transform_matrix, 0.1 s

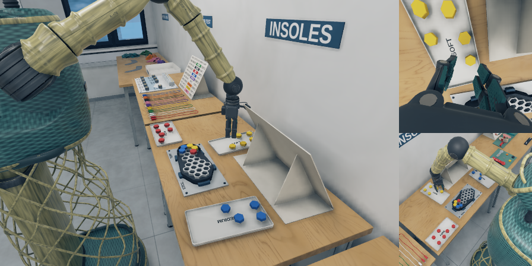R 801 -122 95, -1 0 -100, -52 -85 1, 48. Base. Camera 329 -1034 641, 28 84 -47, 94 -34 -4
matrix: 0.855 -0.519 -0.013 0.801 -0.519 -0.855 0.000 -0.122 -0.011 0.007 -1.000 0.095; gripper: 0.048
base: 0.000 0.000 0.000

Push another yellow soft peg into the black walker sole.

matrix: 0.826 -0.563 -0.014 0.837 -0.563 -0.826 0.001 -0.130 -0.012 0.007 -1.000 0.089
